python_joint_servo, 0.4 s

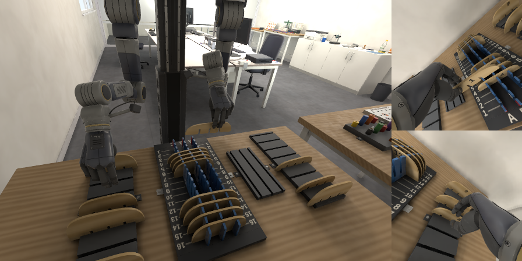R joints 14 10 7 99 12 -71 -18, 493 -308 103, 4 1 -100, 100 -5 4, 14, tips 15 32 124, 24 61 125, 7 61 125, -10 41 66, -21 39 60. L joints -11 -6 -26 123 -24 -83 29, 372 62 152, 6 1 -100, -100 3 -6, 1, tips 15 -38 124, 24 -54 125, 6 -54 126, -10 -43 55, -22 -42 51. Torso joints 688. Base. Camera 877 -217 517, -76 30 -58, 33 94 6
right.servo_j([0.244, 0.166, 0.128, 1.725, 0.202, -1.235, -0.323])
right.gripper.move(0.014)
right.move_thumb(0.015, 0.032, 0.124)
right.move_index(0.024, 0.061, 0.125)
right.move_middle(0.007, 0.061, 0.125)
right.move_ring(-0.010, 0.041, 0.066)
right.move_little(-0.021, 0.039, 0.060)
left.servo_j([-0.187, -0.098, -0.454, 2.143, -0.425, -1.444, 0.509])
left.gripper.move(0.001)
left.move_thumb(0.015, -0.038, 0.124)
left.move_index(0.024, -0.054, 0.125)
left.move_middle(0.006, -0.054, 0.126)
left.move_ring(-0.010, -0.043, 0.055)
left.move_little(-0.022, -0.042, 0.051)
torso.move(0.688)
base.move(0.000, 0.000, 0.000)

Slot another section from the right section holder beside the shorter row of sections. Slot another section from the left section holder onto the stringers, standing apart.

right.servo_j([0.316, 0.238, 0.171, 1.637, 0.255, -1.245, -0.442])
right.move_little(-0.021, 0.039, 0.059)
left.servo_j([-0.364, -0.076, -0.663, 2.048, -0.617, -1.544, 0.855])
left.gripper.move(0.000)
left.move_thumb(0.016, -0.054, 0.118)
left.move_index(0.022, -0.045, 0.122)
left.move_middle(0.006, -0.046, 0.122)
left.move_ring(-0.011, -0.042, 0.056)
